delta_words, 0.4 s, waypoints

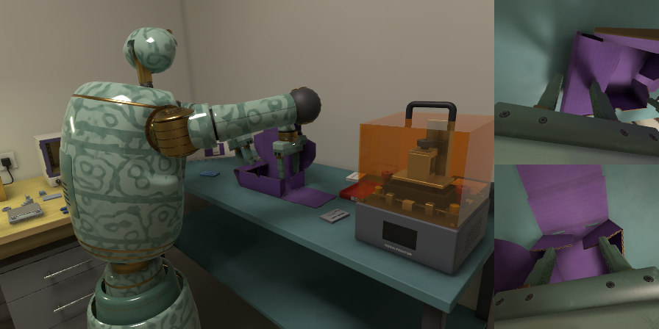R 128 358 1079, 1 100 -1, -74 0 -68, 69. L -23 362 1239, 26 94 -23, 64 -35 -68, 44. Base. Camera 435, -2 28 96, 100 7 0

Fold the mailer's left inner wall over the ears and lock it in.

R down 8 near 1 tipaway 0 open 1 L right 16 down 19 away 1 tipaway 24 ccw 3 tipleft 4 open 1
